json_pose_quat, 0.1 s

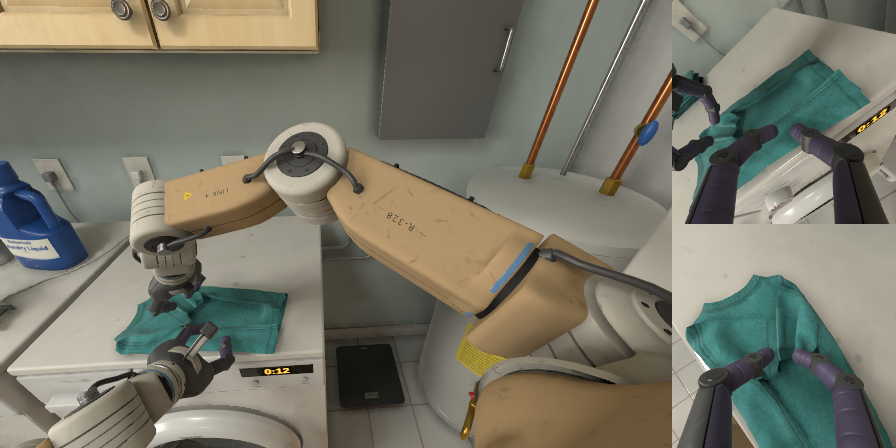R 607 -112 62, 50 1 -86, 18 -98 9, 18, tips 0 -18 146, 0 17 146. L 469 -130 55, 58 -61 -54, -81 -34 -48, 12, tips 0 15 146, 0 -14 147. Base. Head -45 31. Camera 90 -64 498, 60 -60 -52, -70 -71 0
{"right": {"position": [0.607, -0.112, 0.062], "rotation": [0.020, 0.960, 0.102, 0.260], "gripper": 0.018, "thumb": [0.000, -0.018, 0.146], "index": [0.000, 0.017, 0.146]}, "left": {"position": [0.469, -0.130, 0.055], "rotation": [0.049, 0.664, -0.575, 0.475], "gripper": 0.012, "thumb": [0.000, 0.015, 0.146], "index": [0.000, -0.014, 0.147]}, "base": [0.000, 0.000, 0.000], "head": [-0.780, 0.549]}

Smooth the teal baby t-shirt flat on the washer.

{"right": {"position": [0.609, -0.110, 0.053], "rotation": [0.002, 0.962, 0.102, 0.254], "gripper": 0.015, "index": [0.000, 0.016, 0.146]}, "left": {"position": [0.464, -0.133, 0.052], "rotation": [0.028, 0.639, -0.595, 0.487]}}
